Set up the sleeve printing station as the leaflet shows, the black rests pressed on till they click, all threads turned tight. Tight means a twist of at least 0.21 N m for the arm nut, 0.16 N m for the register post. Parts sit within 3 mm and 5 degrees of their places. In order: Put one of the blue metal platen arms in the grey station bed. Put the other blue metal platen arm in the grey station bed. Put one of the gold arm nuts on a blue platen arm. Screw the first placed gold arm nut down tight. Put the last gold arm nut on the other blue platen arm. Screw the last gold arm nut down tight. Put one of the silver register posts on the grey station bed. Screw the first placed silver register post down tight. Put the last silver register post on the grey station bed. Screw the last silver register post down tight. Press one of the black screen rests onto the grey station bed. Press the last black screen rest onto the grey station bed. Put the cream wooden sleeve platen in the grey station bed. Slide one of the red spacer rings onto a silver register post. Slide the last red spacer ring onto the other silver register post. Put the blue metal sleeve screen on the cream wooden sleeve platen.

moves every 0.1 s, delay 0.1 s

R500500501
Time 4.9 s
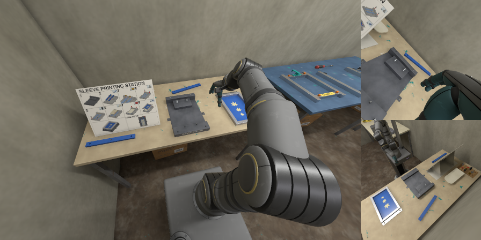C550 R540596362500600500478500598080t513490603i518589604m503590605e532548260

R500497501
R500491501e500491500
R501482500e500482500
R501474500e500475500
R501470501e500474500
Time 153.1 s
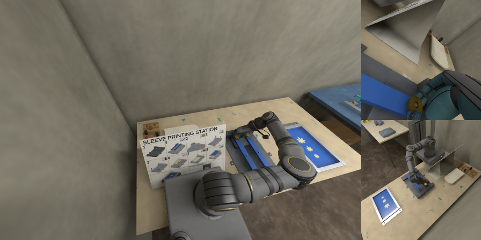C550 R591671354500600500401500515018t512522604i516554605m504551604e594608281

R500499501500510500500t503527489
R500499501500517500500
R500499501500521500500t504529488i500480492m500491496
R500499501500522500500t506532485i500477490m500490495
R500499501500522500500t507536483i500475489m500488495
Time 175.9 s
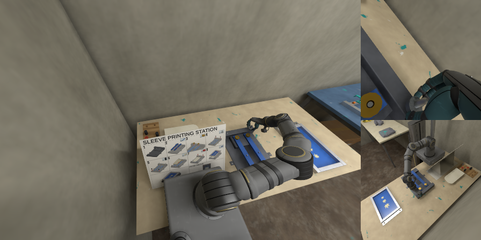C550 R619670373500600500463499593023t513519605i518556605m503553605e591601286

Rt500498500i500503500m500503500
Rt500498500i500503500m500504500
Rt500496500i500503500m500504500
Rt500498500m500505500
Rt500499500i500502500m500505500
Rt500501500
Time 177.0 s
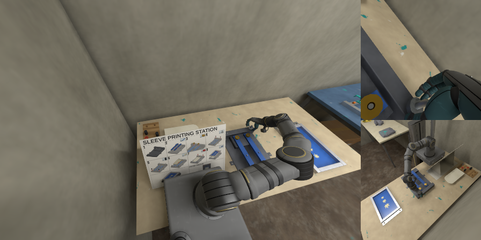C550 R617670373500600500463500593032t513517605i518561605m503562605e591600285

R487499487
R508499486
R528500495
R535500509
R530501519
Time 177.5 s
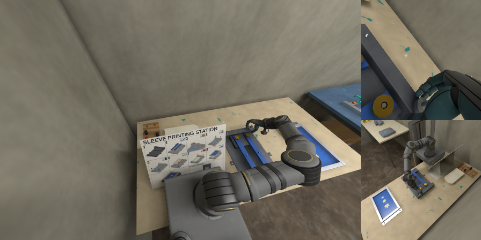C550 R619670370500600501463499593034t513517605i518562605m503566606e592599282

R514500520m500496499
R493500517m500499500
R476500507
R465499494
R468499482
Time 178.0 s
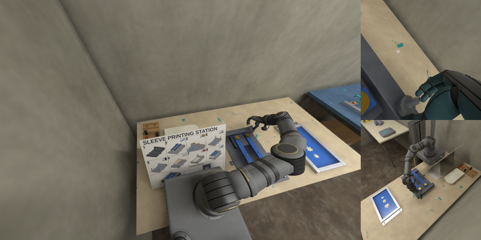C550 R618670375500600500463500593036t508513605i518562605m503562605e591601288

R480499477
R505500483t503505500
R528500495t501502500
R535500509
R530500518m500497499
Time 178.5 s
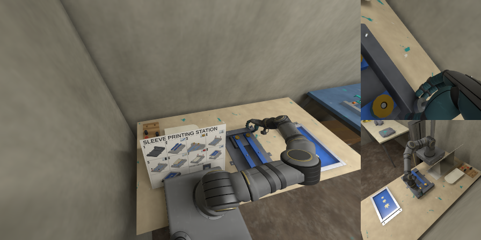C550 R621670370500600501463499593034t513517605i518565606m503564606e592601285

R514501520m500497499
R493500517t500499500
R476500508
R465499494e504477475
R468500482e505477467
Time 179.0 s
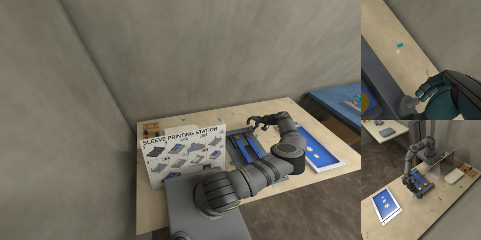C550 R618670375500600500463500593036t508512605i518562605m503562605e591601288

R481499477t505505500e505485471
R505499482t503505499
R528500495t501502500
R534500509
R530501519
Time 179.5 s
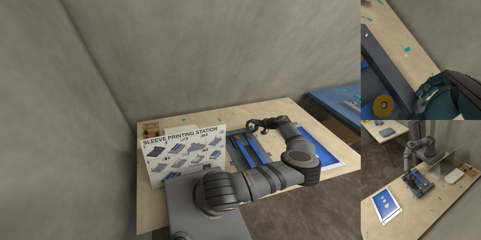C550 R619670370500600501463499593034t513517604i518562605m504566606e592599282

R514500520
R493500517
R476499507
R465499494
R469499482
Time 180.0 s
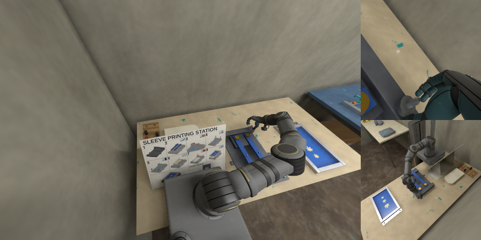C550 R620670376500600500463500593034t510515605i518562605m503562605e590604290

R480499477
R505500482t503505499
R527500495
R535500509t500501500
R530501519t500499500
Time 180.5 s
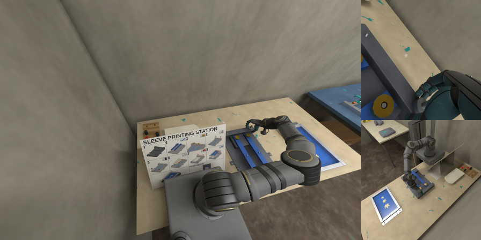C550 R619670370500600501463499593033t513518604i518562605m504566606e592599282

R520501518
R508500512
hold
hold
hold
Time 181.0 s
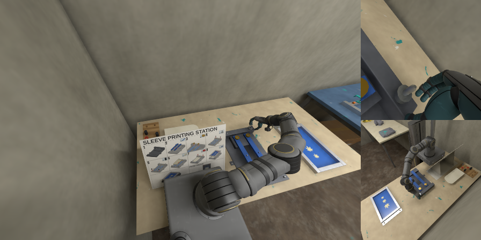C550 R626670375500600500463500593032t513517604i518562605m503562605e590606292

R490500504
R479499505
R468499498
R464499487e505475470
R474500479t503503500e505481469
